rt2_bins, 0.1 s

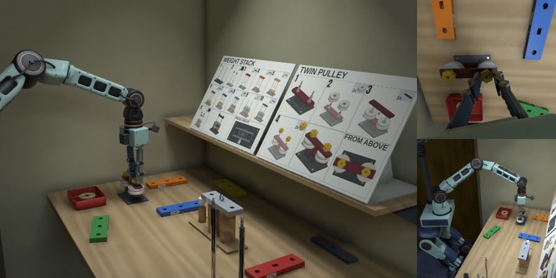R 644 9 97, 0 0 -100, -8 -100 0, 29. Camera -325 -1220 628, 72 65 -25, 67 -74 0

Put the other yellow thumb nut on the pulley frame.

0 128 128 128 128 128 127 179
